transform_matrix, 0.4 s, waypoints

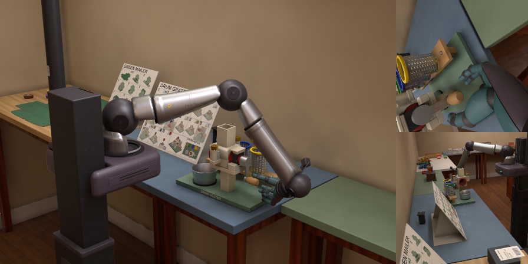R 495 -202 974, -6 100 1, 60 4 -80, 68, tips 15 5 124, 24 88 125, 6 88 125, -10 40 66, -21 39 59. Base. Camera -860 -1315 1759, 65 69 -32, 72 -69 0
matrix: 0.799 0.597 -0.065 0.495 0.048 0.044 0.998 -0.202 0.599 -0.801 0.006 0.974; gripper: 0.068; thumb: 0.015 0.005 0.124; index: 0.024 0.088 0.125; middle: 0.006 0.088 0.125; ring: -0.010 0.040 0.066; little: -0.021 0.039 0.059
base: 0.000 0.000 0.000

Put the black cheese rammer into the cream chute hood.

matrix: 0.491 0.787 -0.374 0.523 0.344 0.219 0.913 -0.172 0.800 -0.577 -0.164 1.130
